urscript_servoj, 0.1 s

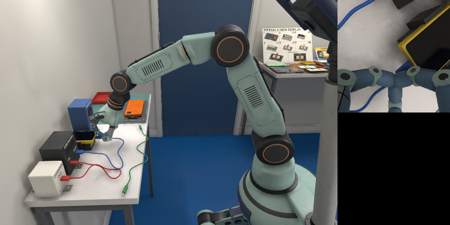R joints 12 10 94 10 38 48, 582 -100 42, 43 -3 -90, 37 -90 20, 0, tips 0 -6 133, 5 4 132, -6 6 133. Torso joints 72. Base. Camera 352 607 516, -3 -88 -47, -100 4 -2
servoj([0.2094, 0.1754, 1.6372, 0.1679, 0.6664, 0.8358])
rq_move(255)
set_thumb([0.000, -0.006, 0.133])
set_index([0.005, 0.004, 0.132])
set_middle([-0.006, 0.006, 0.133])
set_torso([0.072])
set_base([0.000, 0.000, 0.0000])

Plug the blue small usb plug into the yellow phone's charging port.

servoj([0.2098, 0.1734, 1.6404, 0.1682, 0.6668, 0.8358])
rq_move(225)
set_thumb([0.000, -0.018, 0.133])
set_index([0.014, 0.008, 0.133])
set_middle([-0.015, 0.009, 0.133])
set_base([0.000, 0.000, 0.0001])
